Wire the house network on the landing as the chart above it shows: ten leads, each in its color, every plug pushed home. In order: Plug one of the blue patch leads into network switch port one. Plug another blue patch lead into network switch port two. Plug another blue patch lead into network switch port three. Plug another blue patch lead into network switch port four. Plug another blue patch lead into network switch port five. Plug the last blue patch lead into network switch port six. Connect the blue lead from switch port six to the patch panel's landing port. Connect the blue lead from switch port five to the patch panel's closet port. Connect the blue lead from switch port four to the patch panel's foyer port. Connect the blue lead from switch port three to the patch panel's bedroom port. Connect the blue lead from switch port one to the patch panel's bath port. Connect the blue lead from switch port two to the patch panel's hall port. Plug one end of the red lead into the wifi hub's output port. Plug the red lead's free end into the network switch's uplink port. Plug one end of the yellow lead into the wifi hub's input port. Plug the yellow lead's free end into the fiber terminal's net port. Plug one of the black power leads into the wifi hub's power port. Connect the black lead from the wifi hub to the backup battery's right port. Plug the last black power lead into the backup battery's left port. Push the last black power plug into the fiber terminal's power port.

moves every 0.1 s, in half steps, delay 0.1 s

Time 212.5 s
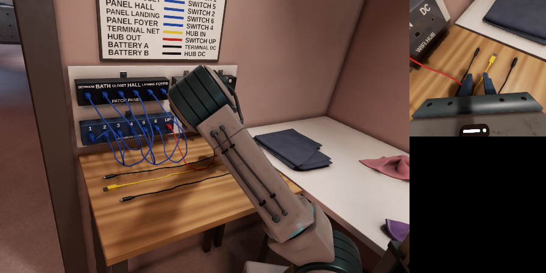C527 R537622473531576557588501452024e499542362

R549534523506548496500e453620545
R552530526506540496500e476600551
R552526528504534495500
R550522527504528495500
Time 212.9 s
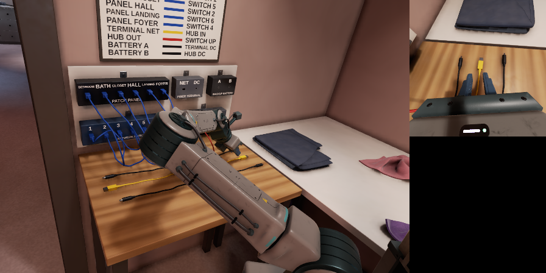C527 R547629478552573545565500424024e488567370

R537516521501518496500
R520508511501510498500
R507502504
hold
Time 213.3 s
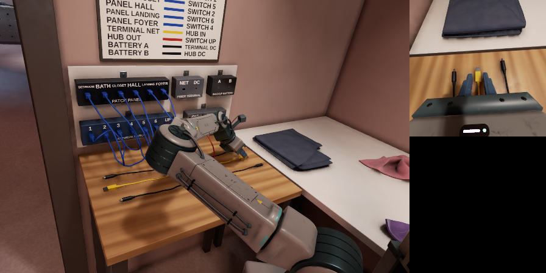C527 R555633482560571537553500415024e489576379

hold
hold
R502506501500504500500
R504512501500506500500
R504514501500504500500
